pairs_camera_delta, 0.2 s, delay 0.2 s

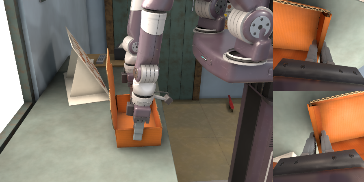R -11 34 1120, 1 92 40, 8 39 -92, 19. L 3 146 926, -12 90 41, 7 42 -91, 13. Base. Camera 574, -1 -91 -42

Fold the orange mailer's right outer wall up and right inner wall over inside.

R: position x=+0 y=-3 z=-3 rotation rx=-2.1 ry=+0.7 rz=-0.3 grip=-8 | L: position x=+1 y=+5 z=+1 rotation rx=-0.6 ry=+0.3 rz=-0.1 grip=-13 | base forward=+0 left=+0 turn_left=+0.0
